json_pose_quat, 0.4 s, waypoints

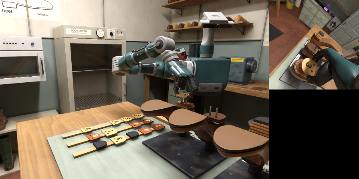R 411 -215 1027, 1 0 -100, 80 60 1, 50, tips 15 14 124, 24 79 125, 6 79 125, -10 43 56, -22 41 51. Base. Camera 1098 -396 1208, -97 -2 -23, -3 100 1
{"arm": {"position": [0.411, -0.215, 1.027], "rotation": [0.003, 0.447, 0.895, 0.004], "gripper": 0.050, "thumb": [0.015, 0.014, 0.124], "index": [0.024, 0.079, 0.125], "middle": [0.006, 0.079, 0.125], "ring": [-0.010, 0.043, 0.056], "little": [-0.022, 0.041, 0.051]}, "base": [0.000, 0.000, 0.000]}

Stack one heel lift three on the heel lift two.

{"arm": {"position": [0.411, -0.208, 1.020], "rotation": [0.003, 0.444, 0.896, 0.004], "gripper": 0.035, "thumb": [0.015, 0.023, 0.123], "index": [0.023, 0.075, 0.125], "middle": [0.006, 0.073, 0.124], "little": [-0.021, 0.041, 0.051]}}
